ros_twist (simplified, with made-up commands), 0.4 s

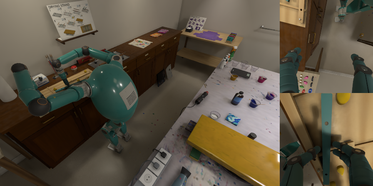R 436 117 184, -1 -6 -100, 92 -39 1, 31, tips 0 -24 145, 12 24 146, -12 24 147. L 276 424 343, 1 0 -100, -100 0 -1, 126, tips 0 75 145, 12 -74 146, -12 -74 147. Base. Camera -670 686 1007, 35 -65 -67, -88 -48 0

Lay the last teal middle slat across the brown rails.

right_twist: {linear: {x: 0.000, y: 0.000, z: -0.042}, angular: {x: 0.00, y: 0.00, z: -0.13}}
right_gripper: {position: 0.031}
right_thumb: {thumb_x: 0.000, thumb_y: 0.000, thumb_z: 0.000}
right_index: {index_x: 0.000, index_y: 0.000, index_z: 0.000}
right_middle: {middle_x: 0.000, middle_y: 0.000, middle_z: 0.000}
left_twist: {linear: {x: 0.000, y: 0.000, z: 0.000}, angular: {x: 0.00, y: 0.00, z: 0.00}}
left_gripper: {position: 0.126}
left_thumb: {thumb_x: 0.000, thumb_y: 0.000, thumb_z: 0.000}
left_index: {index_x: 0.000, index_y: 0.000, index_z: 0.000}
left_middle: {middle_x: 0.000, middle_y: 0.000, middle_z: 0.000}
cmd_vel: {linear: {x: 0.000, y: 0.000}, angular: {z: 0.000}}
